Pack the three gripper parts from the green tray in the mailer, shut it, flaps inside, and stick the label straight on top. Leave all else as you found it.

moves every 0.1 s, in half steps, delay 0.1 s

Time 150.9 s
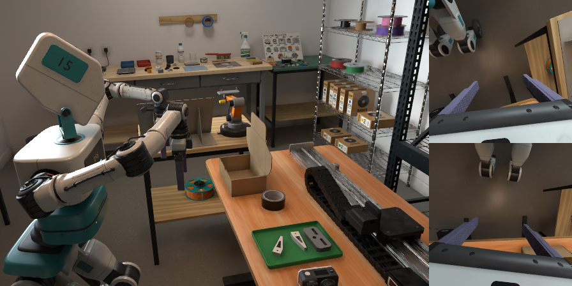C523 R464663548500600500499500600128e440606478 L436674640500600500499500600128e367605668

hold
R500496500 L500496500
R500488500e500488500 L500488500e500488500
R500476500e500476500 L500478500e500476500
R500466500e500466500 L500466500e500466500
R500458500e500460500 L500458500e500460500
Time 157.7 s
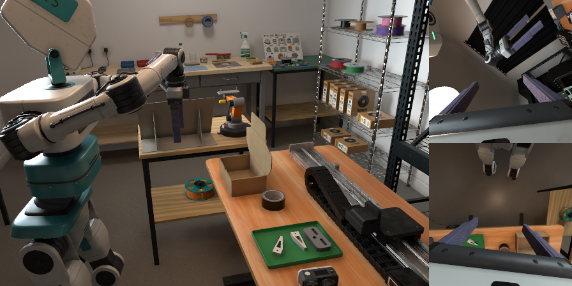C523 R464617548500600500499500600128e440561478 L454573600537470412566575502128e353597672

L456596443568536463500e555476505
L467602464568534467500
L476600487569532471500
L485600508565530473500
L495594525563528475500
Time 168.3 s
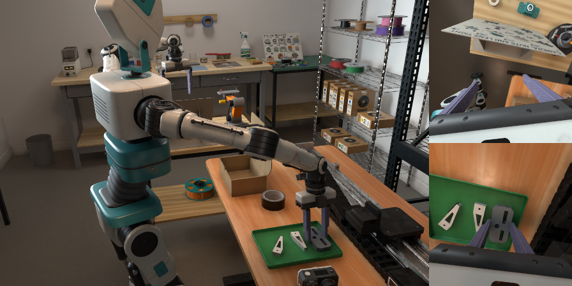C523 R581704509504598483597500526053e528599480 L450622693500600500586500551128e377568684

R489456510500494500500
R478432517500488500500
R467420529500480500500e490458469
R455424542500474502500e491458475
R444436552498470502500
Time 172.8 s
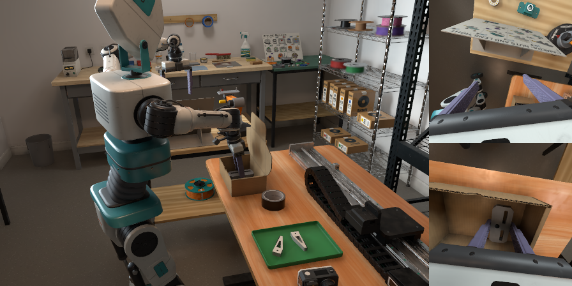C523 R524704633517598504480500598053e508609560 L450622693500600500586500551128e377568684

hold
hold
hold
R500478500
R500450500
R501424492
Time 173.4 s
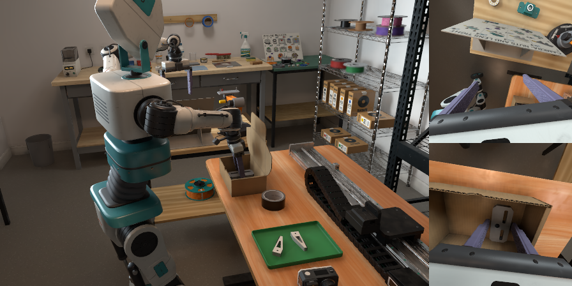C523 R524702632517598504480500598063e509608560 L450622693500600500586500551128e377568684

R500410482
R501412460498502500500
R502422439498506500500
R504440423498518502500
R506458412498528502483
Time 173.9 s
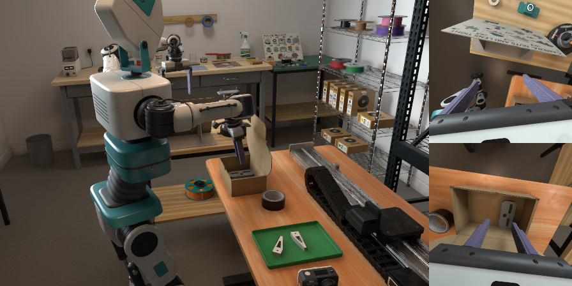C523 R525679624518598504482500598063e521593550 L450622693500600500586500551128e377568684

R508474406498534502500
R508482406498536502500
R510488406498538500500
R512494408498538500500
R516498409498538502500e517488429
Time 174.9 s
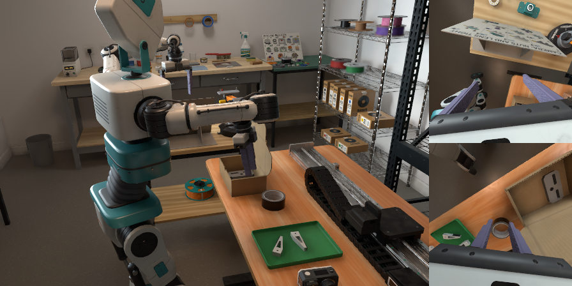C523 R531672574516598492548499588046e533583508 L450622693500600500586500551128e377569683

R527510414498538500500
R531512415500538500500
R535514417500536500500
R535514417498536500500
R540516420498536500500e482502444
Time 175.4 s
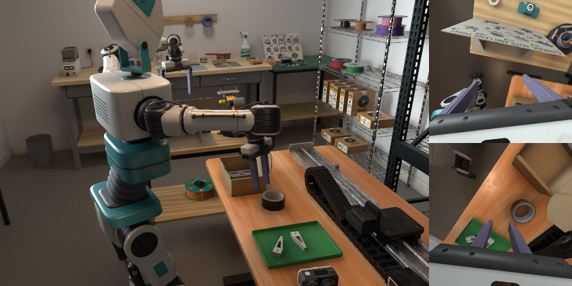C523 R540674550512599488575499566046e531585487 L450622693500600500586500551128e377569683

R542518422500536500500
R547520425500536500500
R550524425498536500500
R555522430498536500500
R554522436500536500500
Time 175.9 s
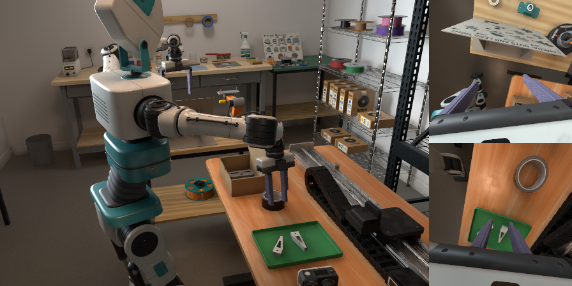C523 R552680528506599484593500535046e526587472 L450622693500600500586500551128e377568684

R549520447500532498500
R541516458500524498500
R525510476500514498500
R511504490
hold
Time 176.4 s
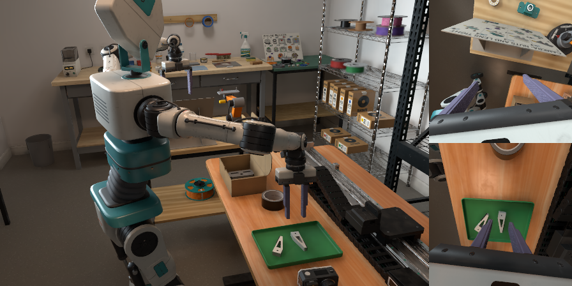C523 R564685515501599483599500510046e524590469 L450622693500600500586500551128e377568684

R500500500500500500500
R500500500
hold
R500502500
R500510498500494500500
R501522496500486500500
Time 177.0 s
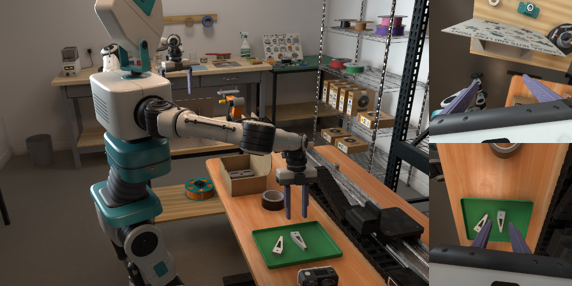C523 R564685515502599483600500510046e524590469 L450622693500600500586500551128e377568684

R503536494500476500500e503502504
R503548494500470500500e503506506
R503548494500474500500
R501546494500480500500
R502540498500488500500
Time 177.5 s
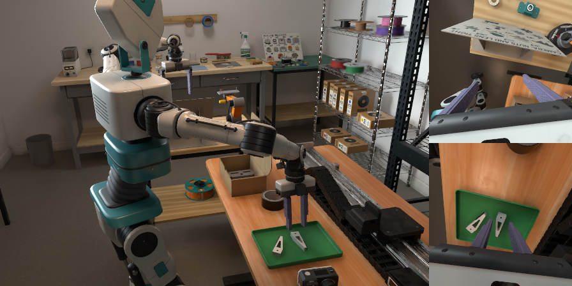C523 R565695513505598483595500530046e524592470 L450622693500600500586500551128e377569683

R500534500
R500524500
R500514500
R500506500
hold
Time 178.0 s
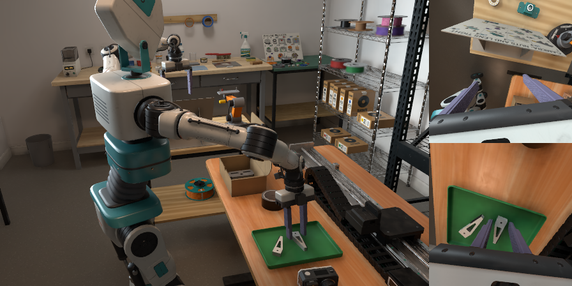C523 R565703513506598483593501535046e525595473 L450622693500600500586500551128e377568683

R500500500500500500460
R500500500500500500460
R500500500500500500460
hold
R500500500500500500460
hold
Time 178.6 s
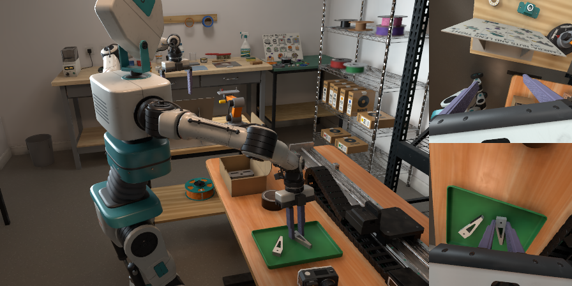C523 R565704513506598483594500535027e525596473 L450622693500600500586500551128e377568683

hold
hold
R496476503500496500500
R493450509500492500500
R484428518500484500500
R474418530500476500500
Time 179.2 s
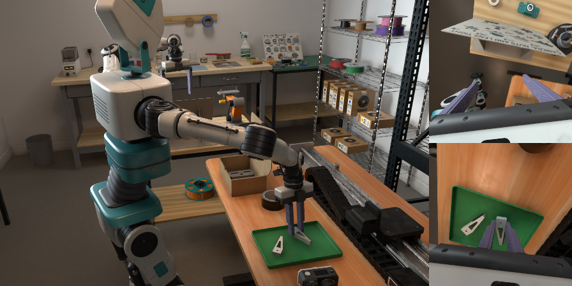C523 R564698514507598484592500538027e524593470 L450622693500600500586500551128e377568683

R461424543500470500500
R453436555498466500500
R448448563498464502500e511480521
R445460572500464502500e516480532
R446472578500464502500
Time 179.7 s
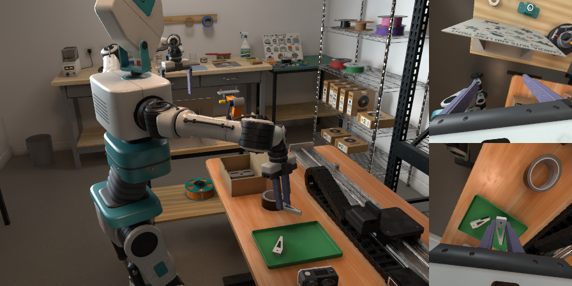C523 R553679527512598486577500564027e524587469 L450621693500600500586500551128e377568684

R446480582500464502500
R449484586500464500500
R449490587500464500500
R453496589500464502500e522492576
R456498591502464502500e517492582
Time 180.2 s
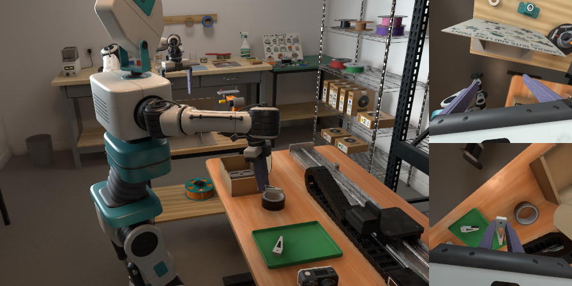C523 R539673550516598491551500586027e530584484 L450622693500600500586500551128e377568684

R460500592502464500500
R462502594502464500500
R466506595500466500500
R471506597500464500500
R475508596502464502500
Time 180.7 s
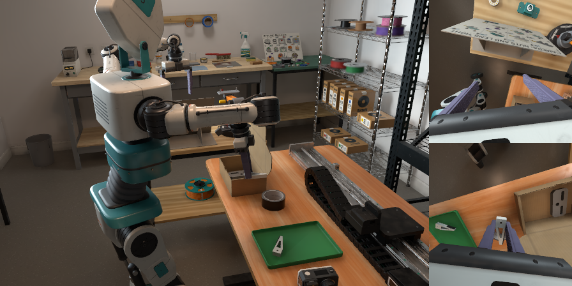C523 R528674576517598496518501598027e533584509 L450621693500600500586500551128e377569683

R478508596502464502500
R483508599502466500500
R485510599502468498500
R491510596502478500500
R495508585502490500500
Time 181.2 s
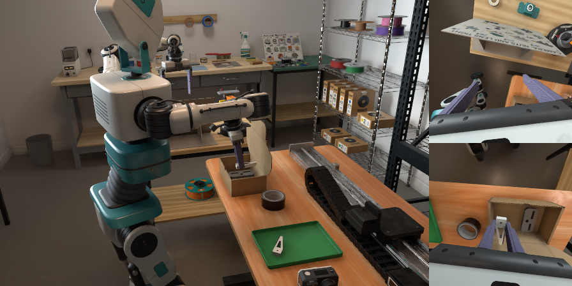C523 R522676603517599502485501599027e529588532 L450622693500600500586500551128e377569683

R497506555
R501502524
R503500506
R502500500502500500500
hold
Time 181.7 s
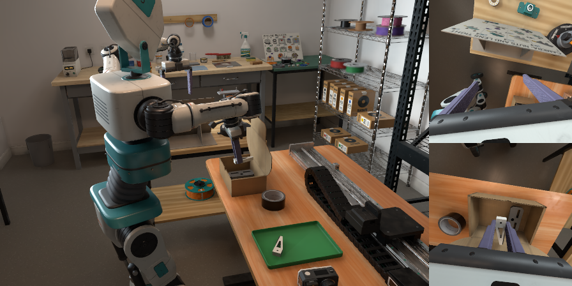C523 R521677616517598503480500598027e525591543 L450622693500600500586500551128e377569683

R500500500
R500502500
R500516500
R500536500
R500558500
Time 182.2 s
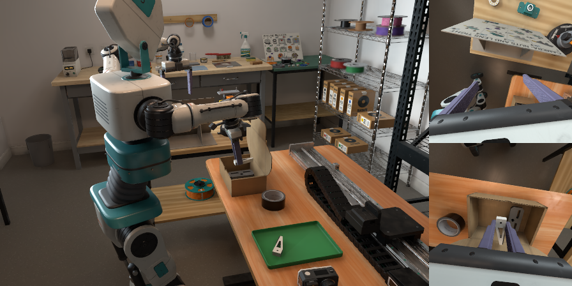C523 R521680616517598504480500598027e525591543 L450622693500600500586500551128e377569683

R500576500
R500578500
R500570500
R500552500
R500536500
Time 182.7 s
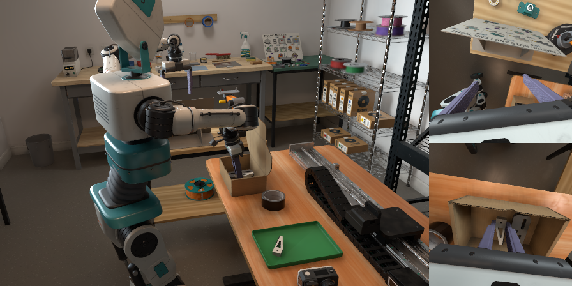C523 R521699616517599503480500598027e522602545 L450622693500600500586500551128e377569683

R500522500
R500512500500500500510
hold
hold
hold
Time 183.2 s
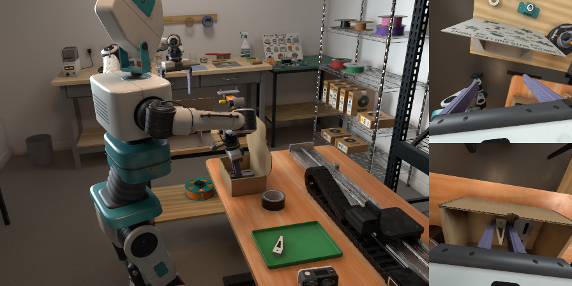C523 R521704616517598504480500598037e521606546 L450622693500600500586500551128e377569683

hold
hold
R500478500e504480499
R500452498
R501426494
R500410484
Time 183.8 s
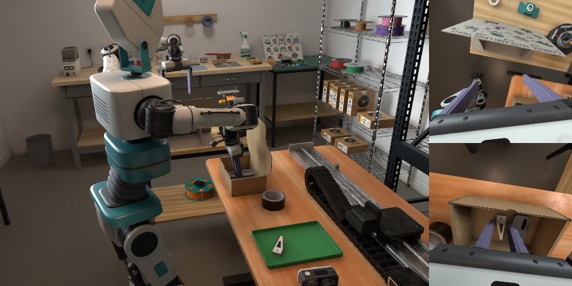C523 R521697615517598504480500598037e522602546 L450622693500600500586500551128e377568684

R501408466500502500500
R503420449498506500500
R504442439498516500500
R505462433498528500509
R505476433498534502500
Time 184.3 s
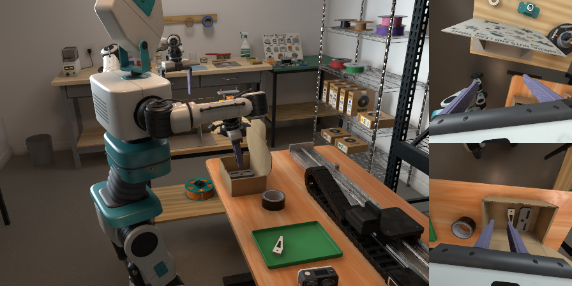C523 R522676603518598502489500599037e529588534 L450622693500600500586500551128e377568684

R505482433498536502500
R505488433500536500500
R507492432500538500500
R509494432498538500500
R509496432498536500500
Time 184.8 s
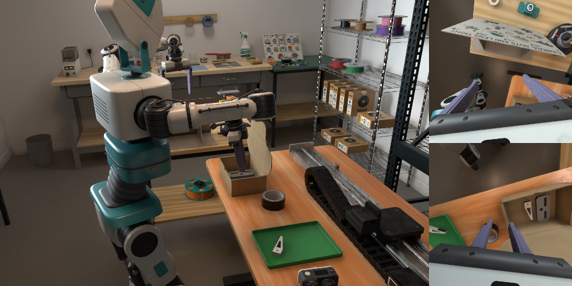C523 R524672584517598497524499597046e533584519 L450622693500600500586500551128e377568684

R507500434498536500500
R509502434498536500500e502494451
R511502434498536502500
R509502434500536502500
R511504434500536500500
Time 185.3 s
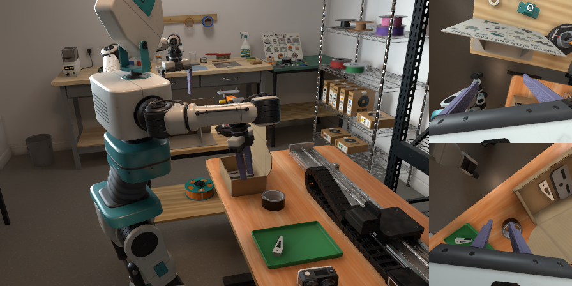C523 R526671566514599491556500583046e533583504 L450622693500600500586500551128e377568684

R514506436498536500500
R512506436498536500500
R512506436500536500500
R514508436500536500500
R513510434498536500500
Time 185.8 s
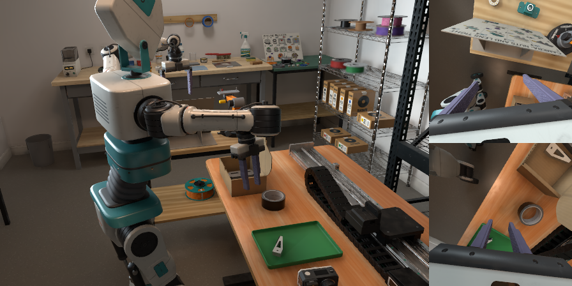C523 R530673548510599487581500558046e531585487 L450622693500600500586500551128e377568684

R516510435498538500500e481500448
R516510435500538500500
R518510437500536500500
R518512437498536500500
R518514437498536498500
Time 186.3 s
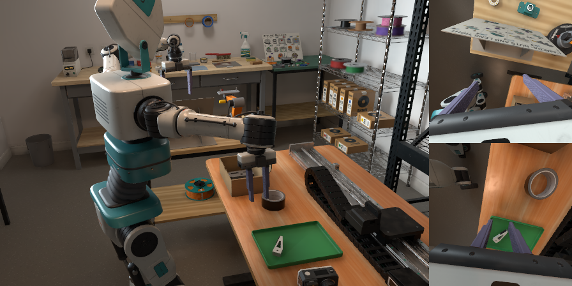C523 R534676530504599484597500526046e525586471 L450622693500600500586500551128e377569684

R518514437500536498500
R520514439500536500500
R520514439500536500500
R522516439500536500500
R522516439498536500500
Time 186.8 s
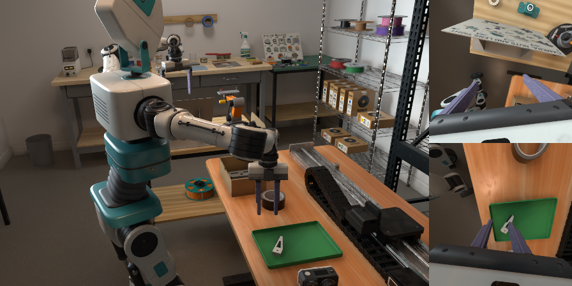C523 R539680512498599483600500491046e517589458 L450622693500600500586500551128e377568684

R522516441498536500500
R523516443500534500500
R520514451500530500500
R515512462500524498500
R509506477500514498500
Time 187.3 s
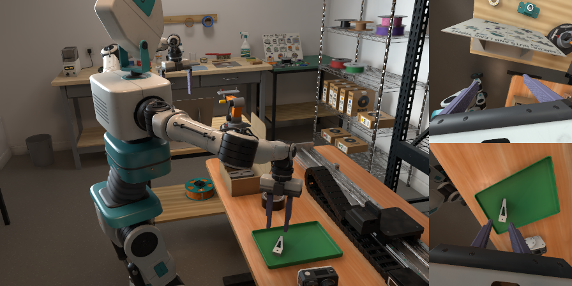C523 R545684497493599484592501460046e510590451 L450622693500600500586500551128e377568684

R505502489
hold
R500500500498500500500
hold
R500500500500500500500
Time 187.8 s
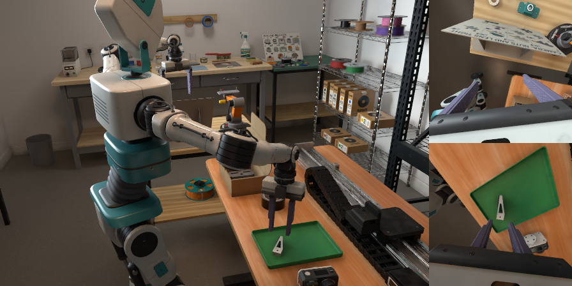C523 R546685495492598484590500456046e509590450 L450622693500600500586500551128e377568684

R500504500
R500520500
R500538500e514500512
R500556500500502500500e519502518
R500564500
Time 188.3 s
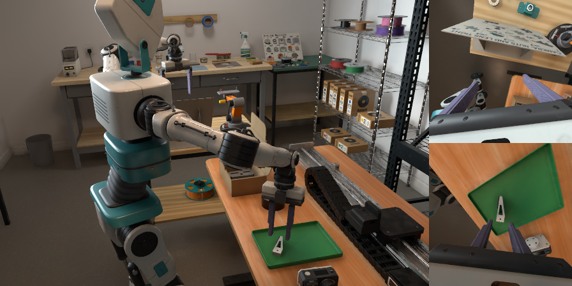C523 R546691495492598484590500456046e510591451 L450621693500600500586500551128e377568684

R500556500
R500542500
R500528500
R500516500
R500506500
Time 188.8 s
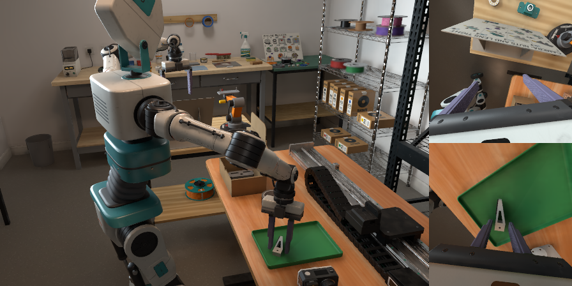C523 R546703495492598484589500455046e515593456 L450622693500600500586500551128e377568684

hold
hold
R500500500500500500460
R500500500500500500460
R500500500500500500460
R500500500500500500460
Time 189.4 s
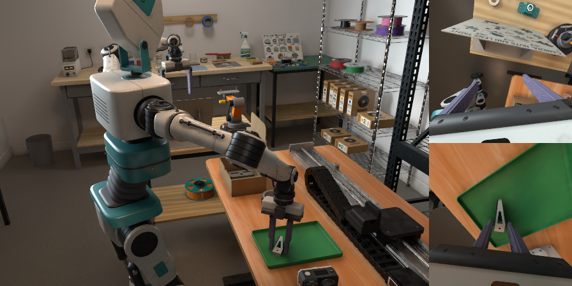C523 R546704495492598484589500455029e515593456 L450622693500600500586500551128e377568684

hold
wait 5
R499476504500494500500
R495452511500488500500
R492438519500480500500
R491436525500472500500
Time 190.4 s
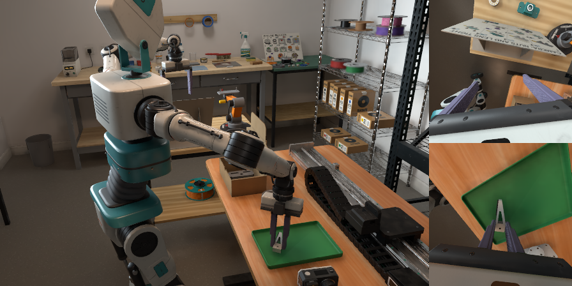C523 R545698496493599484591500460027e513592455 L450622693500600500586500551128e377568684

R490442532498468500500
R487452536498466502500
R485460540500464502500
R486464546500466500500
R485470550500466500500e523488523
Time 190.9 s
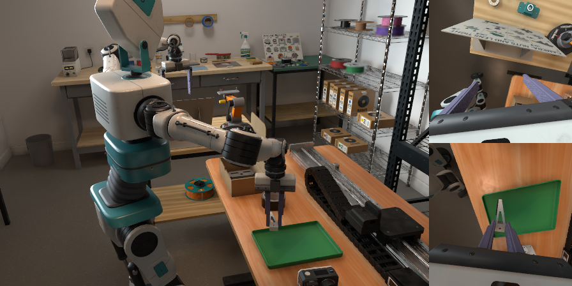C523 R542683505498599483599500489027e513590454 L450622693500600500586500551128e377568684

R485474552500464502500e522488529
R485478554500464502500e524488531
R485482556500466500500
R485486556500466500500
R486488558500466500500
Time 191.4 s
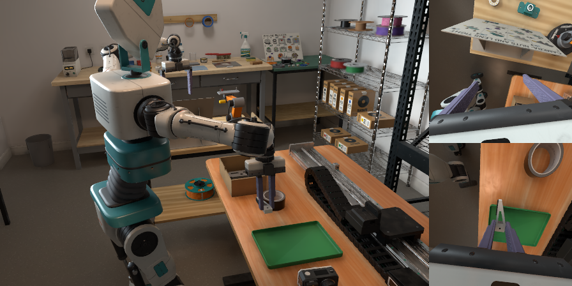C523 R538676520504598483597500523027e519587462 L450622693500600500586500551128e377568684

R486490560502466500500
R488490560502464502500
R488492558500464502500
R490496560500466500500e523490553
R490498562502466500500
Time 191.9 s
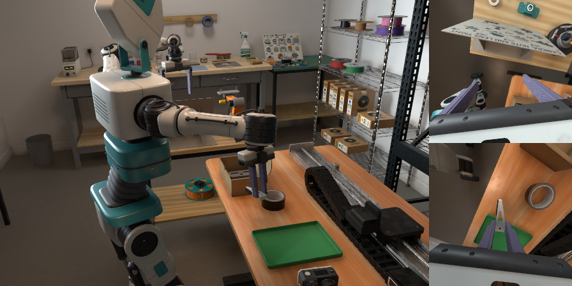C523 R534674536509598485584500555027e526585474 L450622693500600500586500551128e377568684

R492496562502464500500
R492498560500464500500
R492500560500466500500
R494502561500466500500
R496502561502464500500
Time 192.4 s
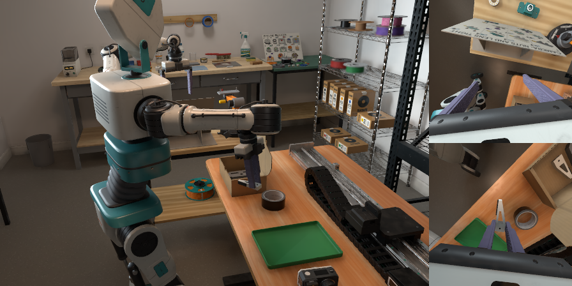C523 R532673553514598489561500579027e532584490 L450622693500600500586500551128e377568684

R496502561502464500500
R498502561502466500500
R500502563500466500500e503494554
R500504563500464500500
R502504560502464500500
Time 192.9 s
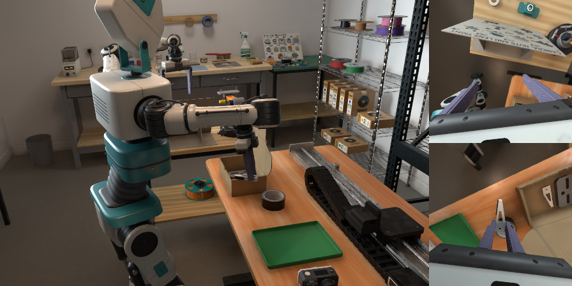C523 R531674570516598494531500595027e533584504 L450622693500600500586500551128e377568684

R504506560502466500500
R504506562502466500500
R506506562500466500500
R508506561500466500500
R510506563502470500500
